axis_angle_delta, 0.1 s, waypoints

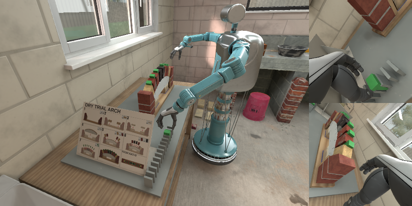R 475 -300 294, 22 6 -97, 75 62 21, 88, tips 15 -5 125, 21 99 126, 4 98 125. L 487 632 135, -1 17 -99, -98 19 4, 49, tips 15 -15 124, 21 -79 125, 4 -79 125. Base. Camera 446 1346 709, 14 -85 -50, -99 -15 -2

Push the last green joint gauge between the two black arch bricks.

right position: 0.0 -0.1 0.0; rotation: 0.50 -0.31 0.81 0.4; gripper: 8.7; thumb: 0.0 0.0 0.0; index: 0.0 0.0 0.0; middle: 0.0 0.0 0.0
left position: 0.1 -0.1 -1.4; gripper: 5.0; thumb: 0.0 0.0 0.0; index: 0.0 0.0 0.0; middle: 0.0 0.0 0.0
base: 0.0 0.1 0.0
